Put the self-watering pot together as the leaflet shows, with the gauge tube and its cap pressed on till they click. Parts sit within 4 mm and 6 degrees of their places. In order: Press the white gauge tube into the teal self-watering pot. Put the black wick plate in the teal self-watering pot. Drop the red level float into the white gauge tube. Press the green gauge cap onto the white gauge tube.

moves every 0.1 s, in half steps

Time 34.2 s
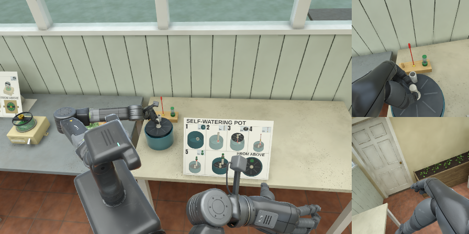C544 R558644330553556563580493440096t515488623i521606624m504606625r487607622l472604602e493645243 L460754511542590509518501402006t516470624i516441626m507455565r490458558l478459553e368701464

L503548499
L503548499
L503548499
L503546499e517484516
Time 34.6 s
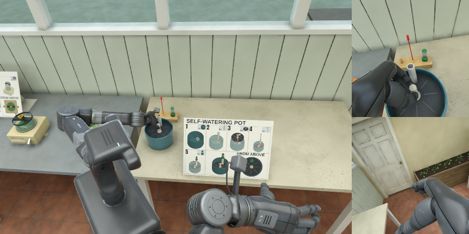C544 R558644330553556563580493440096t515488623i521606624m504606625r487607622l472604602e493645243 L460764511542590509518502402006t516470624i516441626m507455565r490458558l478459553e370700466

L500540500
L503530499
L503520499
L503514499
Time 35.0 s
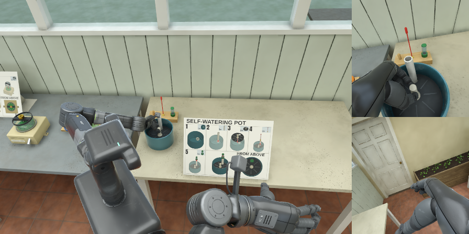C544 R558644330553556564580493440096t515488623i521606624m504606625r487607622l472604602e493645243 L460770511542590509518502402006t516470624i516441626m507455565r490458558l478459553e373698468

hold
L502502501
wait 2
L503502499t500496499i501504499
Lt500499500i500500501
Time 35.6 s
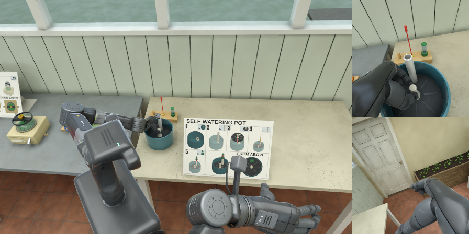C544 R558644330553556564580493440096t515488623i521606624m504606625r487607622l472604602e493645243 L460772511542590509518502402007t516470624i516441626m507455565r490458558l478459553e374698469

Lt500501500i500499500
L502496501t500502500i500499499
L502476501t500503500i500498499
L502454501t500503500i499497500
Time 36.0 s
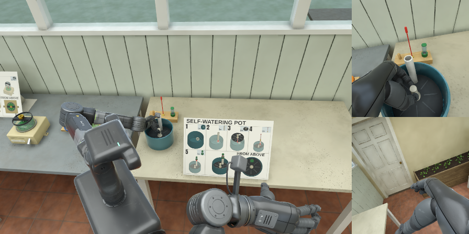C544 R558644330553557563580493440096t515488623i521606624m504606625r487607622l472604602e493645243 L460769511542590509518502402011t515473624i516439626m507455565r490458558l478459553e373698468

L503436499t500508500i499489500m500501503r500500502l500501502
L503426499t500509500i499488500m500502504l500501504
L503420499t500506500m500500503r500503504
L502418508501498498500t500501500m500500502r500502504l500500503
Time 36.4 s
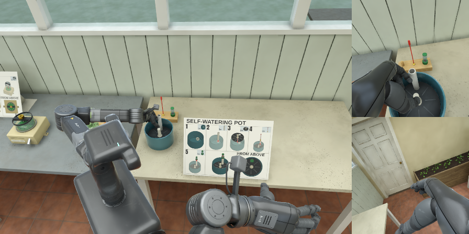C544 R557644330553556564580493440096t515488623i521606624m504606625r487607622l472604602e493645243 L460755511542590509518502402024t515481624i515427626m507456569r490459561l478460556e369699465

L498432533503492490500i500499499m500500505r500501504
L494450562508484481500r500499503l500500502
L489472585509476475500r500500502
L489486594510474473500r500500502
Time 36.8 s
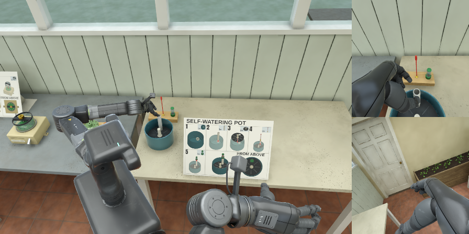C544 R558644330553556564580493440096t515488623i521606624m504606625r487607622l472604602e493645243 L458746524551584518530503405023t515480625i515427625m507457574r490460565l478460558e368699464

L488494595510474472500l501501501
L488496595510474472500l501501501
L489498589510476472500
L493498582510476473500
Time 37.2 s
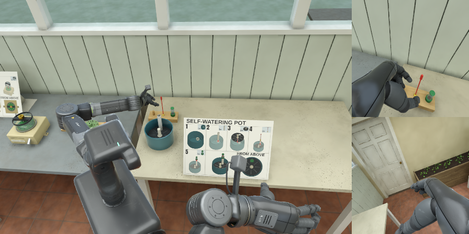C544 R558644330553556564580493440096t515488623i521606624m504606625r487607622l472604602e493645243 L456745542562572533545501411023t515480625i515427625m507457574r490460566l479461559e370698466

L494498567509480480500
L497496548507486486500
L499498524504492493500
hold
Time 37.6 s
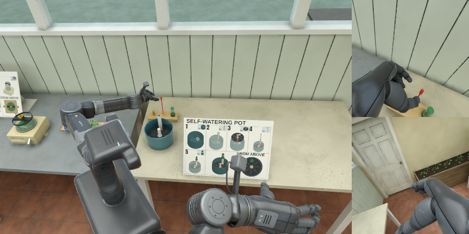C544 R558644330553556563580493440096t515488623i521606624m504606625r487607622l472604602e493645243 L456745551565565540553500415023t515480625i515427625m507457574r490460566l479461559e374698469

hold
hold
hold
L512508507t500495500i500504500
L523518512
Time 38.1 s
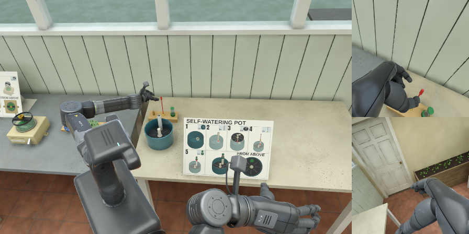C544 R557644330553556564580493440096t515488623i521606624m504606625r487607622l472604602e493645243 L456745551565565541553500415022t515479625i515427625m507457574r490460566l479461560e374697469

L530524516t500495500
L530524516t500495500i500504500
L528522515
L525520513501500498500t500496500i500504500
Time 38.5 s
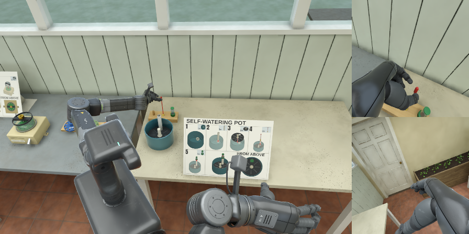C544 R558644330553556563580493440096t515488623i521606624m504606625r487607622l472604602e493645243 L461750554565565540553500415013t516472625i515432625m507457574r490460566l479461560e381696474

L517512507t500496500i500504500
L508504502t499496500i500504500
Lt499496500i500504500
Lt499495500i500504500
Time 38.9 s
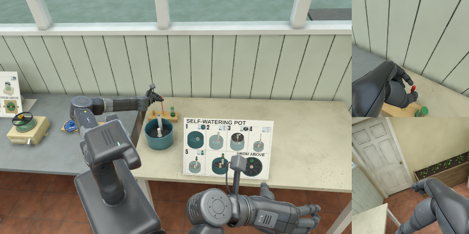C544 R557644330553556563580493440096t515488623i521606624m504606625r487607622l472604602e493645243 L463752555565564541553500415006t515468625i515437625m507457574r490460566l479461560e383696475

Lt500495500i500504500
Lt500495500i500504500
Lt500495500i500504500
Lt500495500i501505500
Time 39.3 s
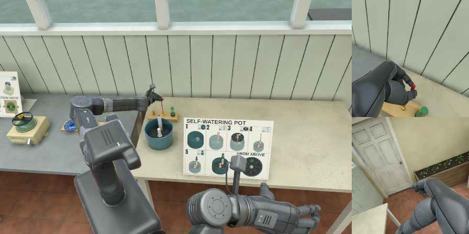C544 R557644330553556564580493440096t515488623i521606624m504606625r487607622l472604602e493645243 L463752555565564541553500415000t515463625i516441626m507457574r490460566l479461560e383696475

Lt500498499i500502499
Lt500498499i500503499m500500499r500500498l500500499
Lm500500498r500500497l500500498
Li500502499m500500497
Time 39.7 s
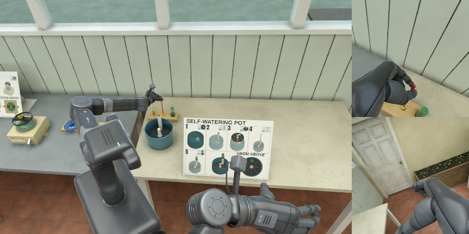C544 R557644330553556564580493440096t515488623i521606624m504606625r487607622l472604602e493645243 L463752555565564541553500415000t515463625i516441626m507457573r490460565l479461559e383696475

Ll500500498
hold
hold
L503478499
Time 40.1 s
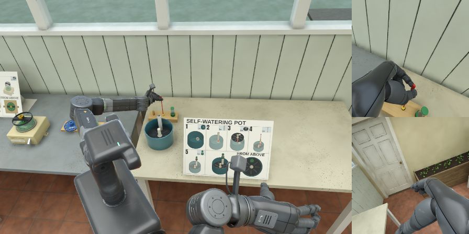C544 R557644330553556564580493440096t515488623i521606624m504606625r487607622l472604602e493645243 L463752555565564541553500415000t515462625i516441625m507457571r490460563l479461557e383696475

L504454497
L503428495
L501420485
L502414462
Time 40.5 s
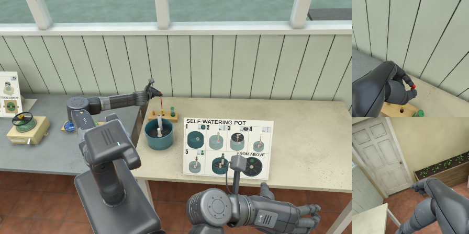C544 R557644330553556563580493440096t515488623i521606624m504606625r487607622l472604602e493645243 L463740554565564541553500415000t515462625i516441625m507457571r490460563l479461557e380696473

L501414439501502503500
L499416425e463518471
L497418419
L500422419
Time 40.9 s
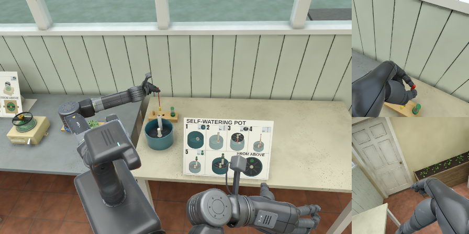C544 R557644330553556563580493440096t515488623i521606624m504606625r487607622l472604602e493645243 L462724541565564541553501415000t515462625i516441625m507457571r490460563l479461557e373699468

L500424419
L500430419
L499444425
L500478448
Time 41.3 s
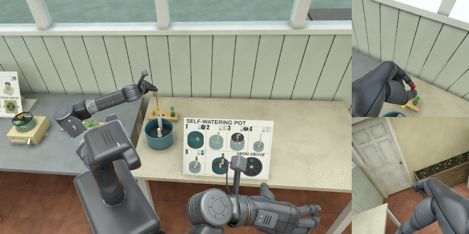C544 R558644330553556563580493440096t515488623i521606624m504606625r487607622l472604602e493645243 L461711526565564541553501415000t515462625i516441625m507457571r490460563l479461557e370700466

L502512474
L504522493
Lt501497499m500500499r500499499
hold
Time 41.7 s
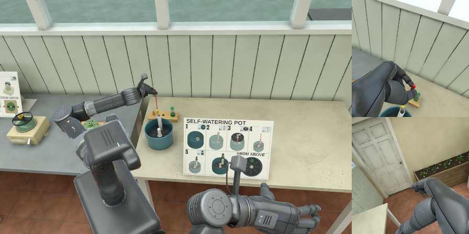C544 R558644330553556563580493440096t515488623i521606624m504606625r487607622l472604602e493645243 L461713523565564541553501415000t515462625i516441625m507457571r490460563l479461557e369700465

hold
hold
L506506497
L508512493
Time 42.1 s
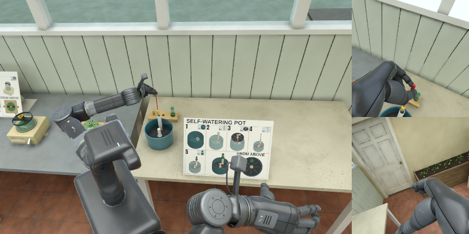C544 R558644330553556564580493440096t515488623i521606624m504606625r487607622l472604602e493645243 L461713522565564541553501415000t515462624i516441625m507457570r490459562l479461557e369700465

L510518494
L506514497
hold
hold
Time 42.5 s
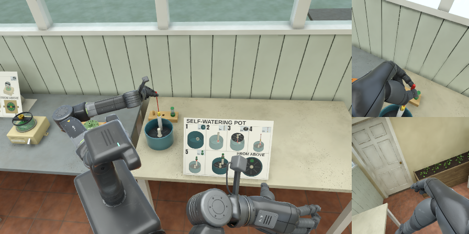C544 R558644330553556564580493440096t515488623i521606624m504606625r487607622l472604602e493645243 L461716522565564541553501415000t515462624i516441625m507457570r490459562l479461557e369700465

L503500499
hold
hold
L502520501
L502540501e498508495
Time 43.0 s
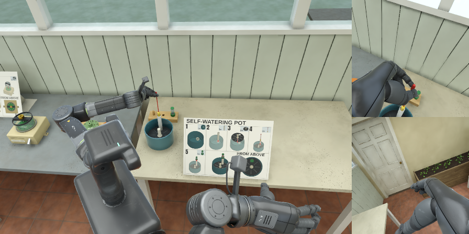C544 R558644330553556564580493440096t515488623i521606624m504606625r487607622l472604602e493645243 L461717522565564540552501415000t515462624i516441625m507457570r490459562l479461557e368700465

L502558501
L502562501
L502570501
L502568501
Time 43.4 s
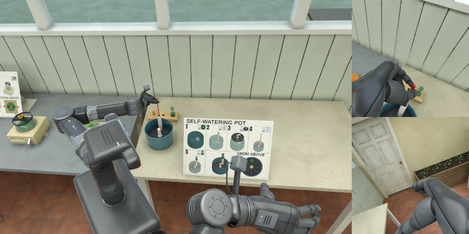C544 R558644330553556564580493440096t515488623i521606624m504606625r487607622l472604602e493645243 L461730522565564541553501415000t515462624i516441625m507457570r490459562l479461557e368701464

L503566499
L501566498
L500566500
L502560501
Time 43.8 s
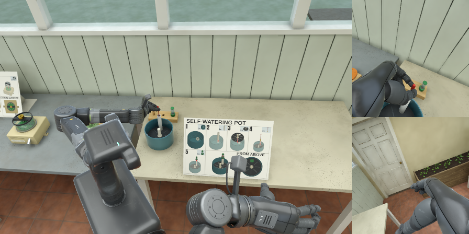C544 R558644330553556564580493440096t515488623i521606624m504606625r487607622l472604602e493645243 L461743522565564541552501415000t515462624i516441625m507457570r490459562l479461557e369700465

L502546501e506504506
L503530499
L502518501
L503510499
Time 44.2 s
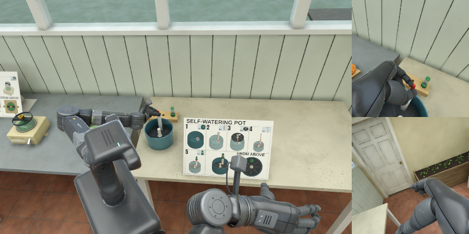C544 R558644330553556563580493440096t515488623i521606624m504606625r487607622l472604602e493645243 L461750522565564541553501415000t515462624i516441625m507457570r490459562l479461557e370700466

L503506499
hold
hold
hold
L502502501t500499500i500501500
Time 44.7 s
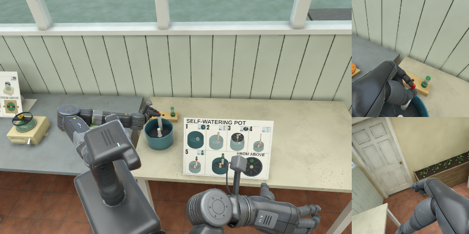C544 R558644330553556564580493440096t515488623i521606624m504606625r487607622l472604602e493645243 L461751522565564541553501415000t515462624i516441625m507457570r490459562l479461557e370700466

Lt499500500i500500501
Lt500501500i500499500
L503494499t500502500i500498500
L496476495t500503500i499497499
